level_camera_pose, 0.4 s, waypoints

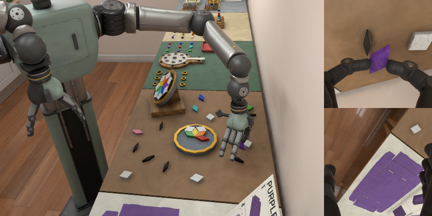R -354 522 712, 0 100 0, 87 0 50, 126, tips 0 -75 145, 23 74 147, 0 74 147, -23 74 147. L 235 791 860, 7 99 -14, 69 6 73, 20, tips 0 20 129, 23 -91 138, 0 -17 130, -23 -94 137. Base. Camera 851, -4 57 82, 100 8 0
R411631428500600500587500550126t500500500i500500500m500500500r500500500 L559698465507599486569506573020t500500500i500500500m500500500r500500500 B500500500

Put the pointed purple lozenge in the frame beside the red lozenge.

R412631428500600500587500550126 L536698475507599486570505571005t500497499i500504503m500504498r500502501
